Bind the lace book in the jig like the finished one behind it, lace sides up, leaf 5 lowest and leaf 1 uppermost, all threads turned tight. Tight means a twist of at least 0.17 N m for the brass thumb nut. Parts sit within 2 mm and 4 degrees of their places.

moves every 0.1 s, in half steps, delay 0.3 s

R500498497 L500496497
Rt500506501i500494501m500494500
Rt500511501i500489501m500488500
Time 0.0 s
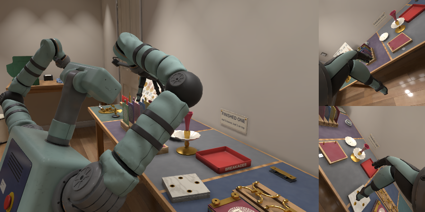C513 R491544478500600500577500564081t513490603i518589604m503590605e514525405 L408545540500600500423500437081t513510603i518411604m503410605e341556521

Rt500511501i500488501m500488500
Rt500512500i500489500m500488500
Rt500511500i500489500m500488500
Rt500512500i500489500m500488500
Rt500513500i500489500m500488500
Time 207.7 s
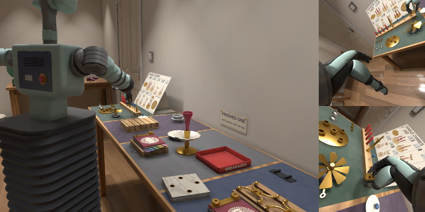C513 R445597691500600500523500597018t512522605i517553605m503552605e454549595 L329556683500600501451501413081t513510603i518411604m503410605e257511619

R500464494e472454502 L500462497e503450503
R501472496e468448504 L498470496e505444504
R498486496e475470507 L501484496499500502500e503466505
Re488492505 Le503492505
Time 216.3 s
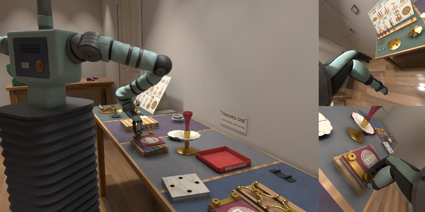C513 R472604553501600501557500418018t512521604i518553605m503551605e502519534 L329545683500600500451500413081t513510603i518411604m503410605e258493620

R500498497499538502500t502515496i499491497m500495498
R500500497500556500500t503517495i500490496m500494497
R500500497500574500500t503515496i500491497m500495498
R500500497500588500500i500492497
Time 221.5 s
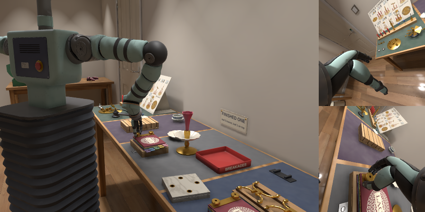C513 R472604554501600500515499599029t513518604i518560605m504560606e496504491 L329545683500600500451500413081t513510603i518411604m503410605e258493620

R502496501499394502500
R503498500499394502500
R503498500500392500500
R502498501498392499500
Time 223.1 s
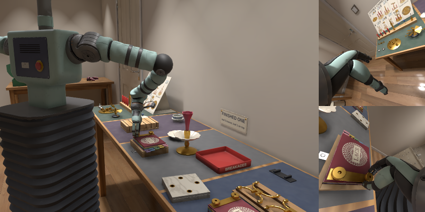C513 R472604553499600500495500400029t513518604i518560605m504560606e502519528 L329545683500600500451500413081t513510603i518411604m503410605e258493620

R500498500500440500500
hold
R498498499500498500500
hold
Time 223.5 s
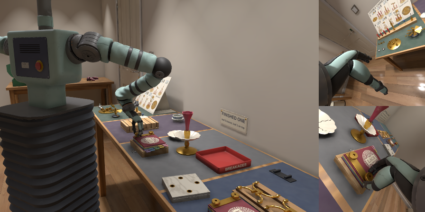C513 R472604553500600500569500427029t513518604i518560605m504560606e501522530 L329545683500600500451500413081t513510603i518411604m503410605e258493620

R500498497t500502500i500498500m500496499
Rt500504500i500495500m500494499
R500496497501502498500
R500496497501504498500t500504500i500495500m500495500
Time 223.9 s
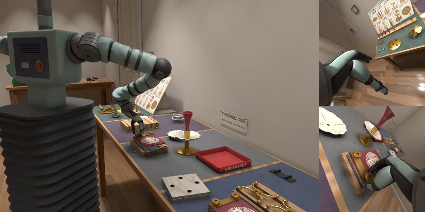C513 R472604554500600500575500434029t513518604i518560605m504560606e501523530 L329545683500600500451500413081t513510603i518411604m503410605e258493620

R500496497500504500500t500503500i500496500m500501500
R500498497500506500500t500499500i500499500m500501500
R500498497500508500500t500507498i500496498m500498499
R498498499500514500500t501514496i500492497m500495498
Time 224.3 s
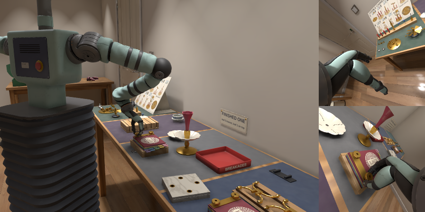C513 R472604553500600500574500432021t513521604i518556605m504555605e501523530 L329545683500600500451500413081t513510603i518411604m503410605e258493620

R498498499500524500500t501510498i500494498m500497499
R500496497502546501500t501507499i499495499
R500496497502568501500t501508498i499494498
R500498497500584500500t501511497i499492498m500497499
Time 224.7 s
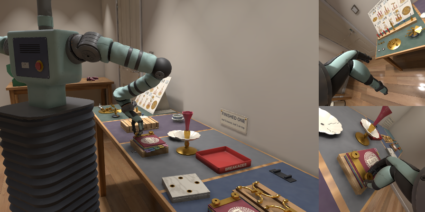C513 R472604553500600500569500427019t513523604i518554605m504554605e501522531 L329545683500600500451500413081t513510603i518411604m503410605e258493620

R500498497500596500500
R500496497500602500500t502513497i500491498m500495499
R500496497500602500500t503515496i499490497
R500498500502600501500t503516495i499489496m500494498
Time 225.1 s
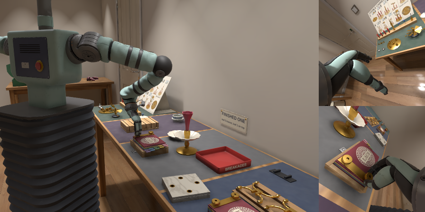C513 R472604553500600500527500404018t512523604i518554605m504554605e502520531 L329545683500600500451500413081t513510603i518411604m503410605e258493620

R500498500502600501500t503517495i499488496
R501498498502600501500
R500498497502602501500
R500498497502602501500
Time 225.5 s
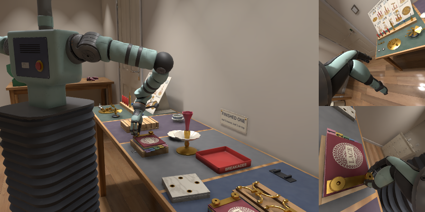C513 R472604553501600500451500413017t513524604i518554605m503553605e503516523 L330545683500600500451500413081t513510603i518411604m503410605e258493620

R500498497500600500500
R500498497500600500500
R500498497503600500500
R500498497503600500500
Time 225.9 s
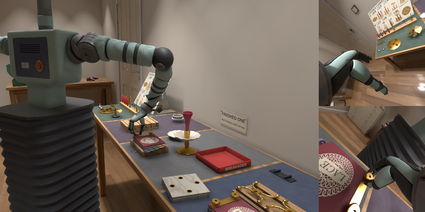C513 R472604553500600500404500473017t513524604i518554605m503553605e502511511 L329545683500600500451500413081t513510603i518411604m503410605e258493620

R500498497502602501500e488464463
R500498497500602500500
R500498497500600500500
R498498499501600498500
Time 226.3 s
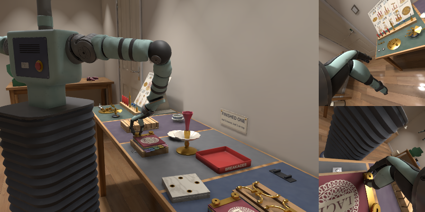C513 R472604553500600500412500548017t513524604i518554605m503553605e499504500 L329545683500600500451500413081t513510603i518411604m503410605e258493620

R500498500501602498500
R500498500502602501500e492526482
R500498500502600501500
R501498498501600498500
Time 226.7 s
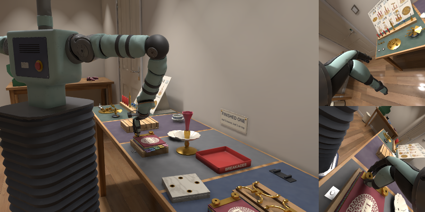C513 R472604553500600500472500596017t514524604i518554605m503553605e497500494 L329545683500600500451500413081t513510603i518411604m503410605e258493620

R501498498500602497500
R501498498498602499500
R501498498500602500500
R501498498500602500500
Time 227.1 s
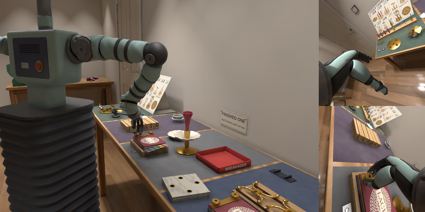C513 R472604553500600501547499588017t514524604i518554605m503553605e496509492 L329545683500600500451500413081t513510603i518411604m503410605e258493620

R501498498498602499500
R501498498498602499500
R501498498500596500500
R498498499500560500500t500517494
